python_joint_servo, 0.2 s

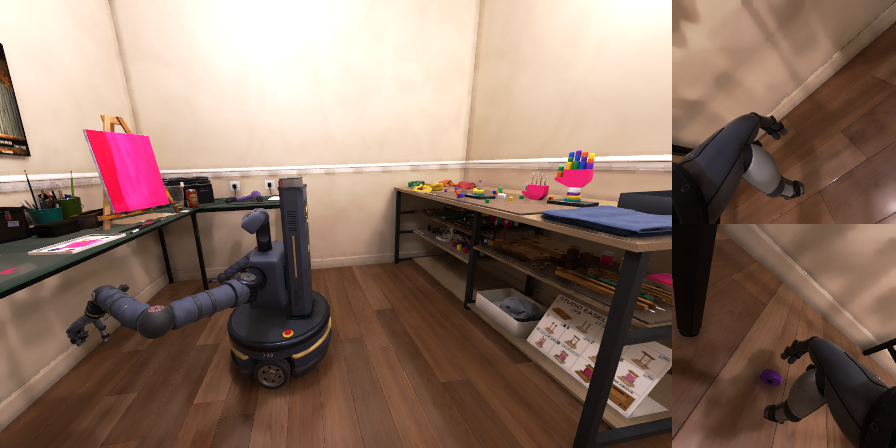R joints 63 56 -94 80 41 -80 125, 522 -493 78, 1 -5 -100, 10 -99 5, 76, tips 15 1 124, 24 92 125, 6 93 125, -10 40 66, -21 39 60. L joints 106 62 -100 91 76 -63 37, 622 371 384, 0 0 -100, -100 -7 0, 76, tips 15 -1 124, 24 -92 125, 6 -92 125, -10 -40 66, -22 -39 60. Torso joints 14. Base. Camera -340 1147 1009, 2 -97 -24, -100 -2 -3
right.servo_j([1.095, 0.980, -1.647, 1.397, 0.720, -1.403, 2.174])
right.gripper.move(0.076)
right.move_thumb(0.015, 0.001, 0.124)
right.move_index(0.024, 0.092, 0.125)
right.move_middle(0.006, 0.093, 0.125)
right.move_ring(-0.010, 0.040, 0.066)
right.move_little(-0.021, 0.039, 0.060)
left.servo_j([1.847, 1.090, -1.752, 1.595, 1.322, -1.094, 0.649])
left.gripper.move(0.076)
left.move_thumb(0.015, -0.001, 0.124)
left.move_index(0.024, -0.092, 0.125)
left.move_middle(0.006, -0.092, 0.125)
left.move_ring(-0.010, -0.040, 0.066)
left.move_little(-0.022, -0.039, 0.060)
torso.move(0.014)
base.move(0.000, 0.000, 0.000)

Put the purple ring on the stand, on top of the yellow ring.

right.servo_j([1.068, 0.967, -1.655, 1.384, 0.697, -1.382, 2.185])
right.move_index(0.023, 0.092, 0.125)
right.move_ring(-0.010, 0.041, 0.066)
right.move_little(-0.021, 0.039, 0.059)
left.move_little(-0.021, -0.039, 0.059)
